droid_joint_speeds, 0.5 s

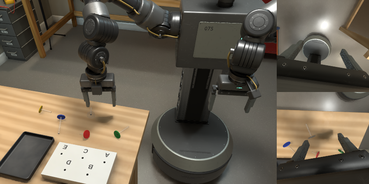R joints -26 134 16 113 -57 28 132, 439 -462 73, 0 0 -100, -12 99 0, 85. L joints 138 -6 -124 100 -42 41 -161, 457 -16 108, 0 0 -100, 0 -100 0, 110. Torso joints 533. Camera 1034 -267 654, -75 -7 -65, -9 100 0

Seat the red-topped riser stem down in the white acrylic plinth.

[-0.06, 0.05, -0.04, -0.17, 0.07, 0.09, -1.50, 0.61, 0.00, 0.00, 0.00, 0.00, 0.00, 0.00, 0.00, 0.00, 0.000]
